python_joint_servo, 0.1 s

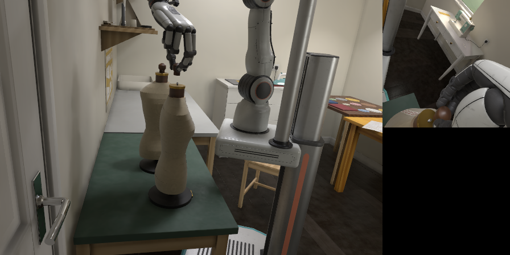R joints -31 2 94 -13 128 -162, 328 287 502, 0 0 -100, -86 50 0, 20, tips 23 45 176, 34 85 177, 7 86 178, -14 61 80, -31 60 72. Torso joints 584. Base. Camera 86 1209 608, 18 -93 -32, -97 -22 8
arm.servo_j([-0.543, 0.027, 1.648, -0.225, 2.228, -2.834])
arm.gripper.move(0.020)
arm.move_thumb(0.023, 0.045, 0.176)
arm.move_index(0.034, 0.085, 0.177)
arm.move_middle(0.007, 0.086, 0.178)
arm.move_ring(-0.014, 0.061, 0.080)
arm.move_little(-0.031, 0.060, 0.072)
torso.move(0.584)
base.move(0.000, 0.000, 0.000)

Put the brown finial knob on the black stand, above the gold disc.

arm.servo_j([-0.536, 0.025, 1.674, -0.210, 2.210, -2.840])
arm.gripper.move(0.005)
arm.move_thumb(0.025, 0.082, 0.162)
arm.move_index(0.031, 0.068, 0.171)
arm.move_middle(0.007, 0.066, 0.168)
arm.move_little(-0.030, 0.059, 0.072)
